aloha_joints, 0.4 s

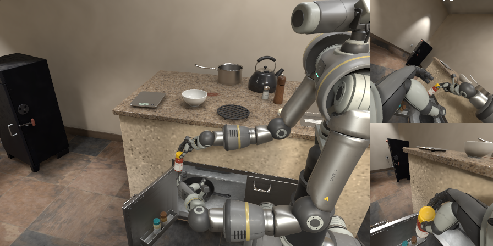R joints 20 -6 -9 63 -43 -50 106, 625 -143 824, 51 22 -83, 40 -92 0, 31, tips 13 17 105, 20 61 105, 6 60 105, -9 36 47, -19 36 42. L joints 7 17 3 76 102 -69 -9, 485 151 943, -16 -98 -14, -99 16 0, 63, tips 13 -2 104, 20 -77 105, 5 -77 105, -8 -33 56, -18 -33 50. Torso joints 350. Camera 305 885 1589, 24 -84 -48, -96 -27 -1
[0.124, 0.300, 0.052, 1.326, 1.781, -1.197, -0.155, 0.78, 0.013, -0.002, 0.104, 0.020, -0.077, 0.105, 0.005, -0.077, 0.105, -0.008, -0.033, 0.056, -0.018, -0.033, 0.050, 0.350, -0.108, -0.155, 1.103, -0.743, -0.879, 1.845, 0.39, 0.013, 0.017, 0.105, 0.020, 0.061, 0.105, 0.006, 0.060, 0.105, -0.009, 0.036, 0.047, -0.019, 0.036, 0.042, 0.350]

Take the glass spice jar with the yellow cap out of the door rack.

[0.047, 0.219, 0.041, 1.358, 1.810, -1.148, -0.194, 0.79, 0.013, -0.001, 0.104, 0.020, -0.077, 0.105, 0.005, -0.077, 0.105, -0.009, -0.034, 0.055, -0.018, -0.033, 0.050, 0.211, 0.017, -0.482, 1.529, -0.623, -1.242, 1.913, 0.21, 0.015, 0.041, 0.098, 0.018, 0.047, 0.102, 0.005, 0.049, 0.101, -0.009, 0.036, 0.046, -0.018, 0.036, 0.042, 0.351]
